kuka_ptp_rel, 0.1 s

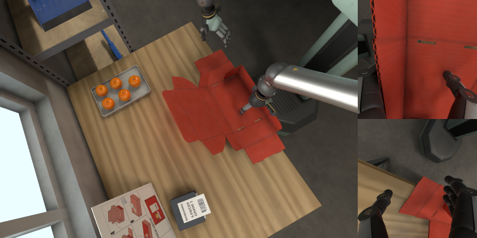R joints 98 61 -116 101 -67 15 4, 467 -327 853, -11 24 -96, -56 78 26, 112, tips 0 -64 145, 23 65 147, 0 65 147, -23 65 147. L joints 96 13 -123 97 -58 4 -9, 482 55 798, -2 0 -100, 100 -2 -2, 106, tips 0 65 143, 23 -56 147, 0 -59 147, -23 -57 146. Torso joints 722. Base. Camera 861 210 1716, -4 -29 -96, -87 47 -11

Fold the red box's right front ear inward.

R: PTP_REL {A1 -2.11, A2 4.59, A3 0.82, A4 0.68, A5 2.89, A6 0.95, A7 3.94}
R: GRIP(126.1)
R: SET_thumb({thumb_x 0.0, thumb_y -1.1, thumb_z 0.0})
R: SET_index({index_x 0.0, index_y 2.9, index_z 0.0})
R: SET_ring({ring_x 0.0, ring_y 3.5, ring_z 0.1})
L: GRIP(91.2)
